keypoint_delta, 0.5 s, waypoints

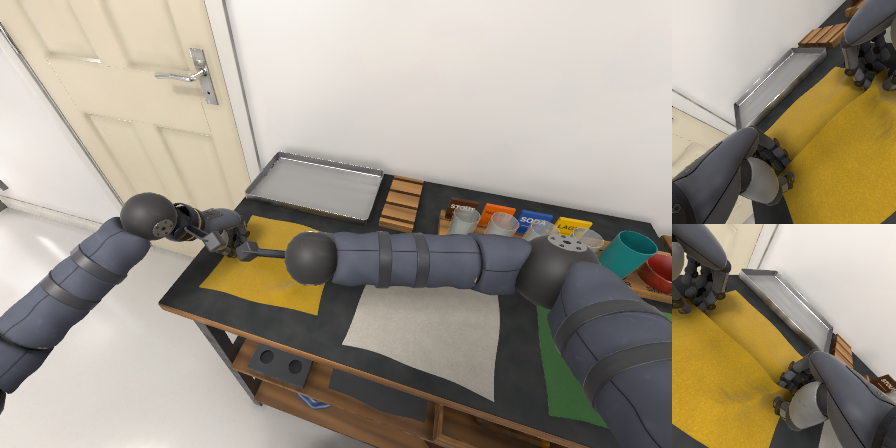R -35 508 356, 0 100 3, 12 -3 99, 10, tips 16 37 122, 21 61 125, 4 63 125, -13 59 122, -28 61 109. L -219 508 415, 2 100 2, -46 3 -89, 7, tips 16 -39 122, 21 -59 124, 4 -62 124, -12 -58 122, -28 -60 109. Base. Head 7 46. Camera 522, 0 72 70, 100 0 0

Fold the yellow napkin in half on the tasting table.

R500504500501500510499501489t501507498i499492499m500497499r500498500l500498500 L499505500503500504497501492t500492498i500505498m500504500r500501500l500502500 B500500500
